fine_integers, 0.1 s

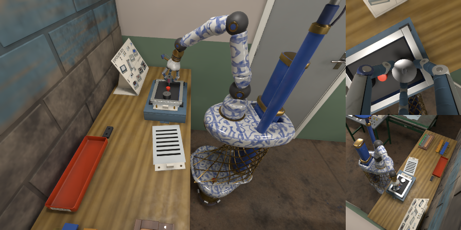R 436 -268 998, 24 -16 -96, -89 -43 -15, 43, tips 0 -28 146, 27 16 146, -25 16 146. Base. Camera 499 760 1612, -7 -73 -68, -100 6 3
43638,-26764,99787,26115,-16665,4561,4338,0,-2831,14596,2697,1555,14624,-2523,1554,14619,0,0,0

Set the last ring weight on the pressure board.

43685,-26675,99760,26116,-16659,4503,2887,0,-613,13594,-257,-269,12934,431,8,13020,-2,-5,-1
